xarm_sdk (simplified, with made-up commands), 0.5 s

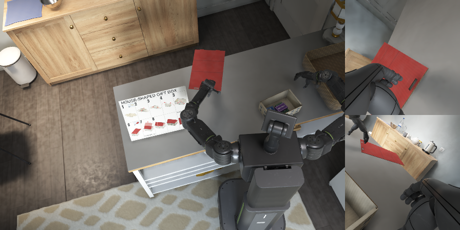R 602 -328 892, 3 24 -97, 79 59 17, 60, tips 13 3 105, 18 76 105, 4 76 105, -10 76 103, -23 77 91. L 670 223 796, 2 14 -99, -93 38 3, 81, tips 12 11 103, 17 -87 105, 3 -89 106, -10 -90 102, -23 -85 87. Base. Camera -514 307 2518, 50 9 -86, -2 -99 -12
right.set_servo_cartesian([601.7, -328.0, 892.3, 169.9, -10.0, 128.8])
right.set_gripper_position(635)
right.move_thumb(12.9, 2.8, 104.6)
right.move_index(17.6, 75.6, 105.2)
right.move_middle(3.7, 75.7, 105.1)
right.move_ring(-10.2, 76.4, 102.5)
right.move_little(-23.2, 77.1, 90.8)
left.set_servo_cartesian([670.4, 223.1, 796.2, 178.2, 8.1, -112.4])
left.set_gripper_position(850)
left.move_thumb(12.3, 10.8, 103.0)
left.move_index(17.4, -87.4, 104.8)
left.move_middle(2.9, -89.3, 105.5)
left.move_ring(-10.3, -90.3, 102.4)
left.move_little(-23.1, -85.0, 87.3)
base.move(0.0, 0.0, 0.0)

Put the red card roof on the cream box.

right.set_servo_cartesian([601.5, -328.0, 891.7, 169.9, -10.0, 128.9])
right.set_gripper_position(639)
right.move_thumb(13.0, 2.2, 104.5)
right.move_index(17.6, 76.1, 105.1)
right.move_middle(3.8, 75.9, 105.1)
right.move_ring(-10.2, 76.7, 102.4)
right.move_little(-22.7, 77.5, 91.2)
left.set_servo_cartesian([673.4, 220.7, 780.6, 172.8, 13.3, -119.6])
left.move_thumb(12.3, 11.0, 103.6)
left.move_index(17.4, -89.4, 104.6)
left.move_middle(3.0, -89.5, 105.5)
left.move_little(-23.8, -87.7, 85.5)
base.move(-0.1, -0.2, 0.0)
